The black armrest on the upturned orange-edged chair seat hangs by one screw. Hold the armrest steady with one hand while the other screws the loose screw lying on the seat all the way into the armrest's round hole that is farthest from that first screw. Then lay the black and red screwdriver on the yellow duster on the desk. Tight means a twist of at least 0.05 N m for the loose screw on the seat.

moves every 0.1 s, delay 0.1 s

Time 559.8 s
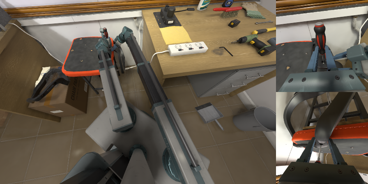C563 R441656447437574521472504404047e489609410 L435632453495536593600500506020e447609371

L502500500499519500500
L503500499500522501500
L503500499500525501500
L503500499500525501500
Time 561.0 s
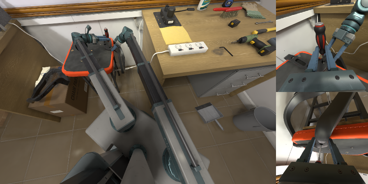C563 R441656447436574522472504404047e489609410 L438632451577536552556500417020e404609395

L502499496500525501500
L501499496500524500500
L501499496500522500500
L501499497500518500500
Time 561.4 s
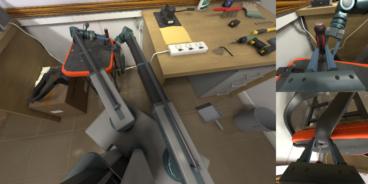C563 R441656447436574522472504404047e490609410 L438633450590536522524500403020e395609412

L501499497500511500500
hold
hold
hold
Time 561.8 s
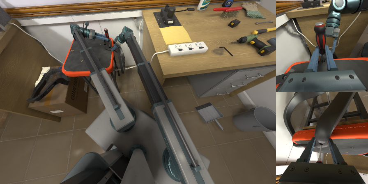C563 R441656447436574522472504404047e490609410 L438633450593536511511501401020e393609421

L499495499500500498500
L498491499500498497500
L498492500500484497500
L499494502500468498500
L500495502501456499500
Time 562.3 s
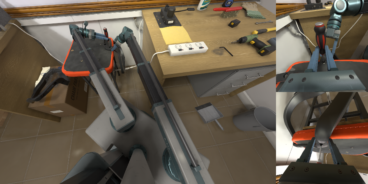C563 R441656447436574522472504404047e490609410 L437631450592534519520500402020e393609416

L499497503501450500500
L498498502500448500500
L497498502500450500500
L497498501500452500500
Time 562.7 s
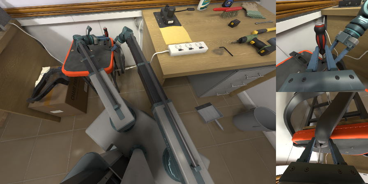C563 R441656447436574522472504404047e490609410 L437631451552534578583499445020e421609378

L496498500500455500500
L497497499501463500500
L498496499501473501500
L499497499501480501500
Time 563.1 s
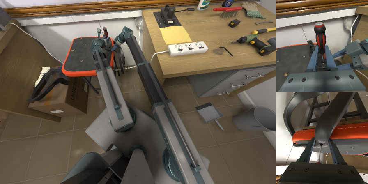C563 R441656447436574522472504404047e489609410 L435631452504534594600499497020e442609369

L500498500500485500500
L500499500500489500500
hold
hold
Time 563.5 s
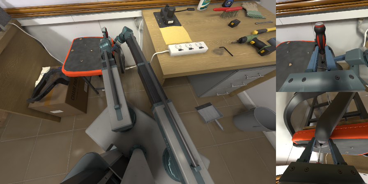C563 R441656447436574522472504404047e489609410 L435631452481534592598500520020e454609370

hold
L500499500500501500500
L500500501499503500500
L500501501499503500500
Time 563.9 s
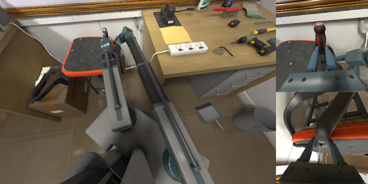C563 R441656447436574522472504404047e489609410 L435631452481534592598500521020e454609370

L500500500499502499500
L501500499499503499500
L501501500499505500500
L501501500499501500500
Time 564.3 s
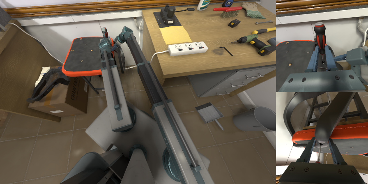C563 R441656447436574521472504404047e489609410 L435632452485535592599500516020e452609371

L500501500499496500500
L501502500499499499500
L501502500499505499500
L501502500499505499500
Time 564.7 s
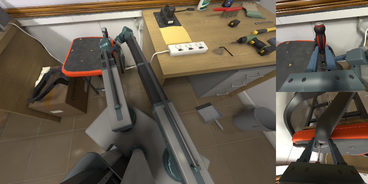C563 R441656448437574521472504404047e489609410 L435632453484535592599500517020e452609371

hold
L501501500499501500500
hold
hold
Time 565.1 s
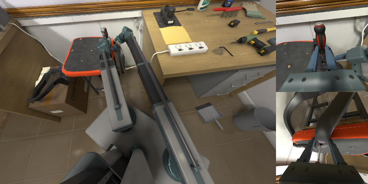C563 R441656448437574521472504404047e489609410 L435632453488535593599500513020e450609371

L501499498500500500500
L501496497501500500500
L500496498501497500500
L500497499501494500500
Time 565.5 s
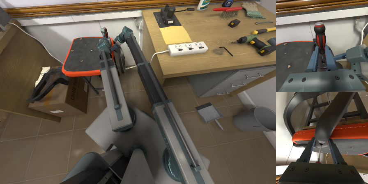C563 R441656447436574522472504404047e489609410 L435631452489535593599500512020e450609370

L501497499501495500500
L500498499
L499499500500500500500
L500500500
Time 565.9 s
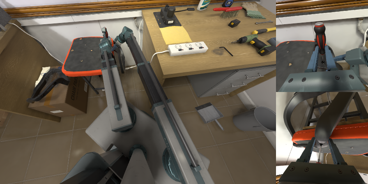C563 R441656447436574522472504404047e489609410 L435631452483534592598500518020e453609370

L500500500499500500500
L500500500499501500500
L501500500500503500500
L501499500500504500500
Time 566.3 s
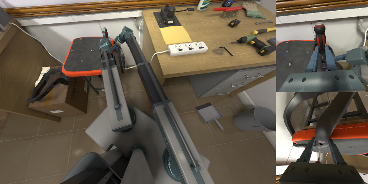C563 R441656447436574522472504404047e489609410 L435632452484536592599500517020e451609371

L500499499500500500500
L500499499500496500500
L501499500500499500500
L501499500500505500500
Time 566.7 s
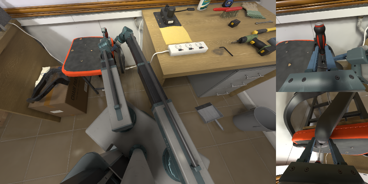C563 R441656447436574522472504404047e489609410 L435632452484536592599500517020e452609371

L500498500500505499500
hold
L501498499500501500500
hold
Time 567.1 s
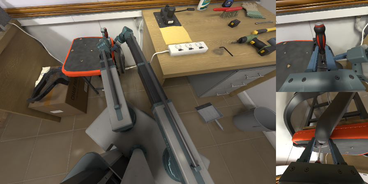C563 R441656447436574522472504404047e489609410 L435632453488536592599499513020e450609371

hold
L500500500499503500500
L501500500499507500500
L501501500499512500500
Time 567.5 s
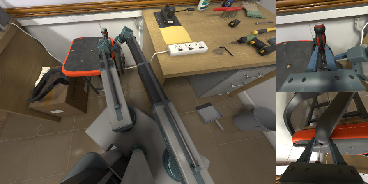C563 R441656447437574521472504404047e489609410 L435632453492536593600500509020e447609371

L502501500499515500500
L503500500499519500500
L503500499500522501500
L503500499500524501500
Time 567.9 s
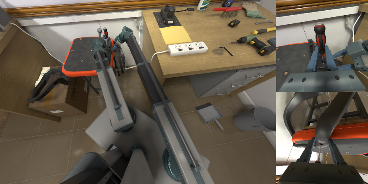C563 R441656448437574521472504404047e489609410 L436633453514537592599499485020e435609373

L503500499500525500500
L503500498500525501500
L503499498500525501500
L503499498500525501500
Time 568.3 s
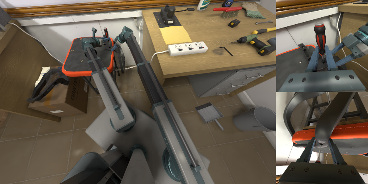C563 R441656447437574521472504404047e489609410 L437633452542537583589499455020e423609378

L503499498500525500500
L502499497500525500500
L502499497500526501500
L502499497500525501500
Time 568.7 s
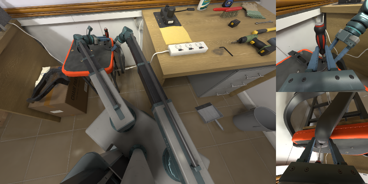C563 R441656447436574522472504404047e490609410 L437633452569536563567499426020e407609391

L502499496500525500500
L502499496500525500500
L501499496500524500500
L501499496500522500500
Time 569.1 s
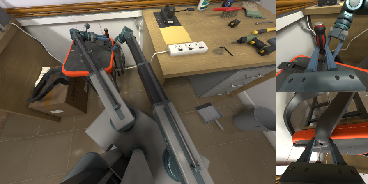C563 R441656447436574522472504404047e490609410 L438633451587536534536500407020e397609408

L501499497500518500500
L501499497500511500500
hold
hold
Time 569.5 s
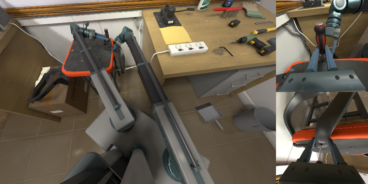C563 R441656447436574522472504404047e490609410 L438633450593536511511500401020e393609421

hold
L499495499499500498500
L497491499500497497500
L498492500500484497500
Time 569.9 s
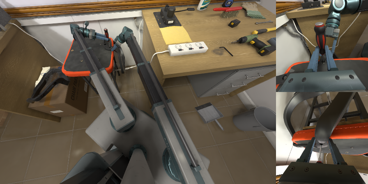C563 R441656447436574522472504404047e490609410 L437631450593534512512501401020e392609420

L499494501500468498500
L500496502500456499500
L499497503500450500500
L498497503500449500500
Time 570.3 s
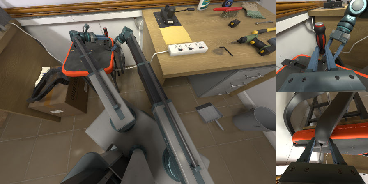C563 R441656447436574522472504404047e490609410 L437631451572533561565499424020e406609391

L497498502500450500500
L497498501500452501500
L497499500500455501500
L497497499501463501500
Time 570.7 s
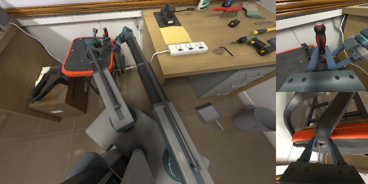C563 R441656447436574522472504404047e490609410 L436631452523534591597499476020e429609374

L498496499501472500500
L499497499501479500500
L499498500500485500500
L499498500500489500500
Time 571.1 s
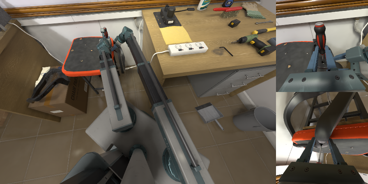C563 R441656447436574522472504404047e489609410 L435631452486534593599499515020e450609369

hold
hold
hold
L501500500499502500500
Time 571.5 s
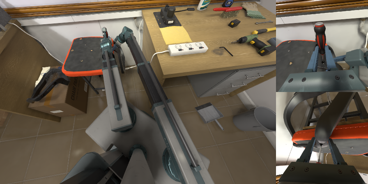C563 R441656447436574522472504404047e489609410 L435631452480534592598499521020e454609370

L501501501499503500500
L500500501499503500500
L500500500
L500500499500503500500
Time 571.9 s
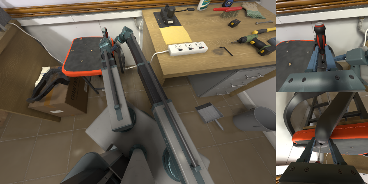C563 R441656447436574522472504404047e489609410 L435632452484536592598500518020e452609371

L501499499500504500500
L500499500500500500500
L500499500500496500500
L500499500500500500500
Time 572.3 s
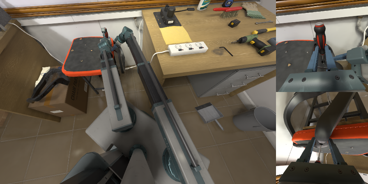C563 R441656447436574522472504404047e490609410 L435632453485536592599500517020e451609371

L501499499500505500500
L501499499500505500500
hold
hold
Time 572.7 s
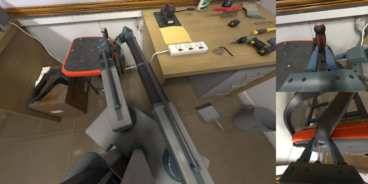C563 R441656447436574522472504404047e489609410 L435632453488536592599500512020e450609371

hold
L501500500500504500500
L501500500499508500500
L501501500499511500500
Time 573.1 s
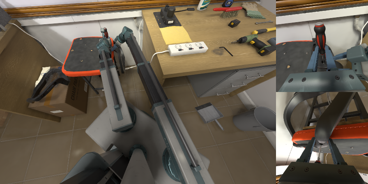C563 R441656447437574522472504404047e489609410 L435632453493537593600500507020e447609371

L502501500499515500500
L503500500499519500500
L503500499499523500500
L503500499500525500500
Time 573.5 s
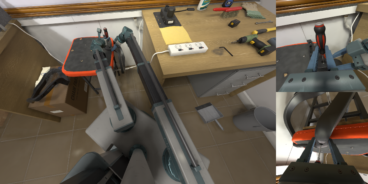C563 R441656448437574522472504404047e489609410 L436633453513537592599499486020e439609372

L503500499500524501500
L503499499500519501500
L502499499500513500500
L502499499500510500500
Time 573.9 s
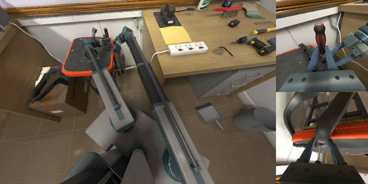C563 R441656447437574522472504404047e489609410 L436633452541537584590499457020e423609378

L502499499500510501500
R500498500500500500500 L500498500500497500500
hold
hold
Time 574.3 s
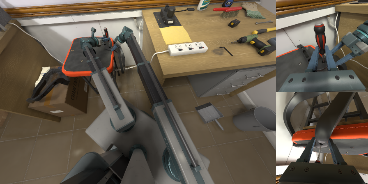C563 R441656447436574521473504404047e490609410 L437633452541537584590500456020e422609379

hold
L500498499
L501498499500502500500
L501499500500505500500
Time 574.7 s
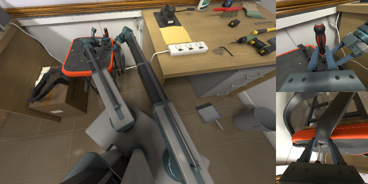C563 R441656447436574521473504404047e490609410 L436633452541537584590500456020e423609378

L501499500499507500500
L501499499500510501500
L502499499500511501500
L502499499500512501500
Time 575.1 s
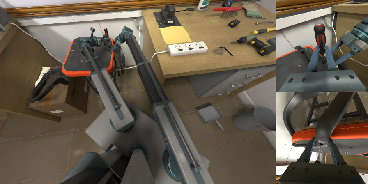C563 R441656447436574521473504404047e489609410 L437633452550537578584500446020e419609381

R500498500500500500500 L500498499500498500500
hold
hold
hold
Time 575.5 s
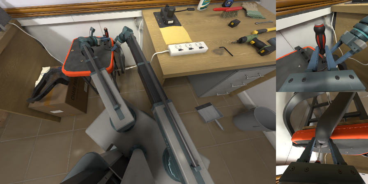C563 R441656447436574521474504404047e490609410 L437633452550536579585500447020e418609381

hold
R500498499500500500500
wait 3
R500498499500501500522 L500495498501500500500
R500498498 L499493497502500499500
L499490497503500498500
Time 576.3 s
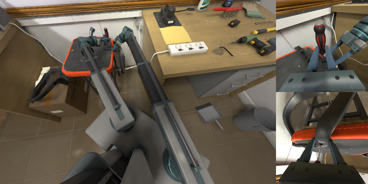C563 R441656447436574520474504404046e490609410 L437632452550536579584500447020e418609381

L499489497504500498500
L498488496504500498500
L498489496504500498500
L499492497
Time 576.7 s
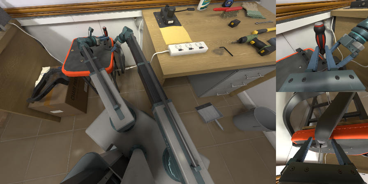C563 R441656447436574521473504404068e490609410 L436629451551531580585500447020e417609379

hold
hold
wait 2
R501497499 L501496499
R501494499e500497499 L500493499e499497501
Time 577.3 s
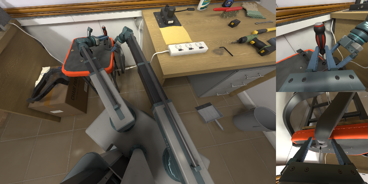C563 R441656447436574521473504404068e490609410 L436628450551529581585500447020e417609378

R501490500e499492499 L500490499e499492501
R500486500e499488500 L500486499e499488501
R500483499e499485499 L501482499e499485501
R500479499e499482499 L500478499e499482501
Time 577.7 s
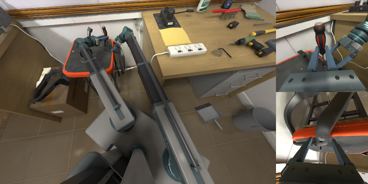C563 R440657445436574520474504404068e489610408 L434629449551529581585500447020e416610376

R500476499e500479499 L500475499e499479501
R500473499e501478499 L500472499e499478500
R500470499e502478498 L501469499e499478500
R501470499e502478498 L500469499e499478500
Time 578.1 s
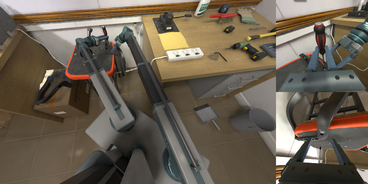C563 R440653449436574522472504404068e488608411 L435624452552528581584500445020e415608380

R501471499e501478499 L500471499e498478500
R500471500e500478499 L500472499e499478501
R500472500e499478499 L500473499e499478501
R500473499e499478499 L500473499e499478501
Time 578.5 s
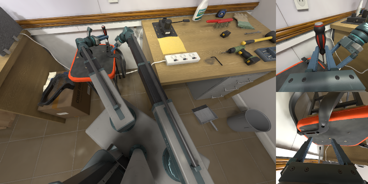C563 R441653449435573521473504404068e491607412 L435624453551527582585500447020e417607380

R500473499e499478499 L500473499e499478501
R500473499e499478499 L501473499e499478501
R500473499e500478499 L501473499e499478501
R500472499e500478499 L500473499e499478501
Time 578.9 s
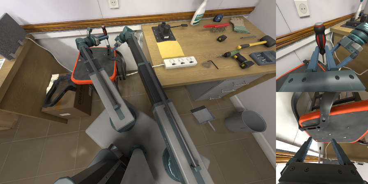C563 R438652442435573520474504403068e488607405 L432623445551527582585500447020e414607372

R500472499e500478499 L500472499e499478501
R501472499500501498500e500478499 L500472499e499478501
R501472499e500478499 L501472499e499478501
R500472499e500478500 L501472499e499478501
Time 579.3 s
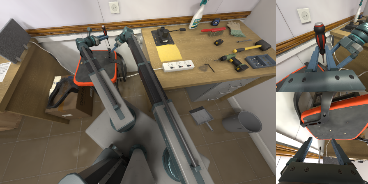C563 R438656446435573522473504404068e488612408 L433628449551527582585500447020e414612377

R500472499e500478501 L500473499e499478501
R500472499e500478501 L500472499e498478501
R500472499e500478501 L500473499e499478501
R500473499e499478501 L500474499e499478501
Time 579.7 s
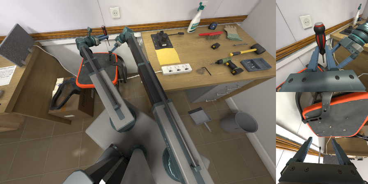C563 R439654447435573522472504404068e489610408 L434626450552527581584500446020e414610378

R500472499e500478501 L500472499e499478501
R500471499e500478501 L501471499e499478500
R501471499e501478501 L501472498e499478500
R501472499e500478501 L501473498e499478500
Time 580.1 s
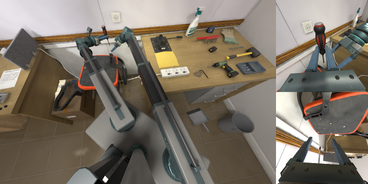C564 R441654449435573522473504404068e491609411 L435625452551527582585500447020e417609379

R500473499e499478501 L500473499e499478501
R500473499e499478501 L500473499e498478501
R500472499e500478501 L500473499e499478501
R500473499e500478501 L500473499e499478501
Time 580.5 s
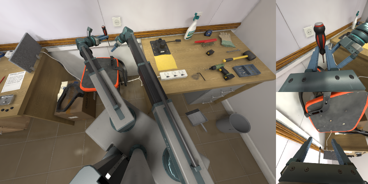C563 R439655449435573521473504404068e488610411 L433626452551527582585500447020e415610379

R500475499e498478501 L500475499e499478501
R500479498e497479502 L501479499e499479502
R501484499e498484502 L501484499e499484501
R501489499e499491502 L500488499e499491501
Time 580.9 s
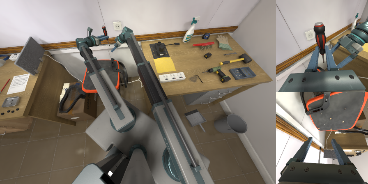C564 R438658443436574522472504404068e487612406 L433630447551528581584500446020e414612375

R500494499e500496501 L500493498e499496500
hold
hold
hold
R514498494500503500512 L510503498498503502500
